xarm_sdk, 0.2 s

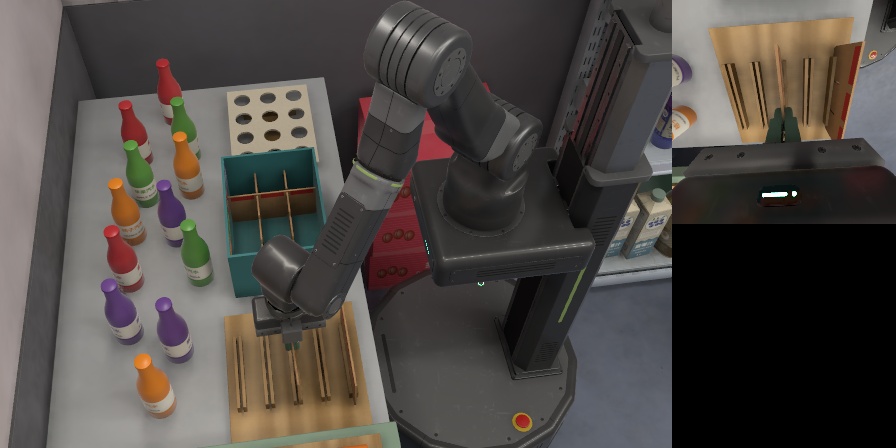R 446 244 96, 0 0 -100, -100 -3 0, 2. Base. Camera 453 873 1238, -8 -60 -79, -99 14 0
arm.set_servo_cartesian([446.5, 244.2, 95.7, -180.0, -0.3, -88.4])
arm.set_gripper_position(16)
base.move(0.0, 0.0, 0.0)

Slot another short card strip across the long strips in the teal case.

arm.set_servo_cartesian([446.7, 235.5, 140.6, -180.0, -0.3, -79.9])
arm.set_gripper_position(1)
base.move(-0.2, -0.1, 0.0)
